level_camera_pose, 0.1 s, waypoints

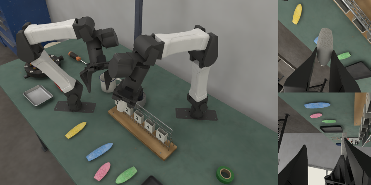R -158 577 644, 21 69 -70, 82 26 51, 75. L -47 565 569, -36 93 -8, 90 33 -27, 30. Camera 1633, 1 68 73, 100 -1 0
R461644411521569430582526551075 L488641392464593492590533473030

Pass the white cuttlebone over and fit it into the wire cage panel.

R461644411522568430582526551075 L492641395468594487587523456029
